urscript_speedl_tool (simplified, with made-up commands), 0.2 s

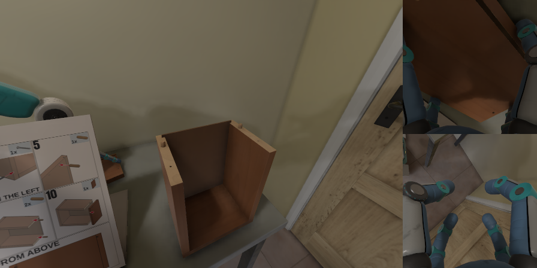R 398 33 137, -33 81 47, 81 -1 59, 51, tips 0 -32 123, 32 0 123, 0 32 123, -32 0 123. L -367 355 334, 0 100 0, -59 0 80, 123, tips 0 68 123, 91 0 113, 0 -68 123, -91 0 113. Base. Head 14 31. Camera 373, 0 52 85, 100 0 0

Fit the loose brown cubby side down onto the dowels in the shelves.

right: speedl(in_tool([-0.020, 0.035, -0.023, -0.15, 0.25, -0.40]), a=5)
right: rq_move(150)
right: set_thumb([0.000, 0.000, 0.000])
right: set_index([0.000, 0.000, 0.000])
right: set_middle([0.000, 0.000, 0.000])
right: set_ring([0.000, 0.000, 0.000])
left: speedl(in_tool([-0.021, -0.004, -0.128, 0.00, -0.03, -0.02]), a=5)
left: rq_move(35)
left: set_thumb([0.000, 0.000, 0.000])
left: set_index([-0.006, 0.000, 0.004])
left: set_middle([0.000, 0.000, 0.000])
left: set_ring([0.000, 0.000, 0.000])
set_base([0.000, 0.000, 0.00])
set_head([0.00, 0.00])
